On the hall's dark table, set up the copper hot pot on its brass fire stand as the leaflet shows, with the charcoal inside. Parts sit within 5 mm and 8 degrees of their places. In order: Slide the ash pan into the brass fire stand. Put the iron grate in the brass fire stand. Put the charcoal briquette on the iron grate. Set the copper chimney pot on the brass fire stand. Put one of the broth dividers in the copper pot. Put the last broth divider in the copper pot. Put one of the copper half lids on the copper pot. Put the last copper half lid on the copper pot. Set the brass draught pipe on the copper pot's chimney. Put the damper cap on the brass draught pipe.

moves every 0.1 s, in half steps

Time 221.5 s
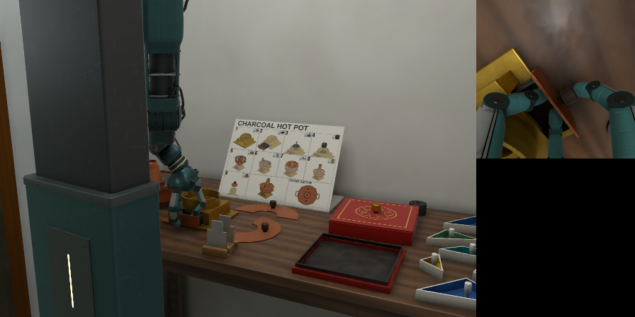C514 R460625595499600498400499496038t500475650i531518653m481511650e456537538

Rt500483504m482510504
R500500500t500492501
Rm490506502
Rt500495501m490506502
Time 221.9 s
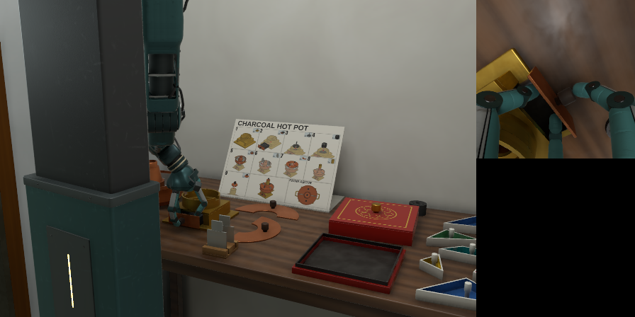C514 R460625594499600498400499496049t500467652i530518653m474515652e456538537

R500496500t500495501m490506502
R497484495502498499500m490506501
R493472488t500495501m490506501
R491462483501498498500t500498500
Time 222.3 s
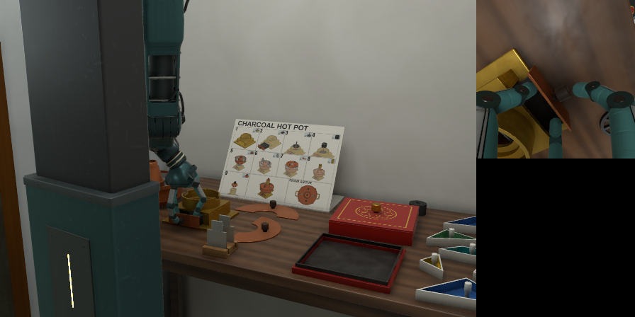C514 R459620593500600500400500495059t500462653i530518653m464521653e456540532

R487470473t500501500m502499500
R479490458500500500500t500503500m506497500
R482512463m507496499
R493528488
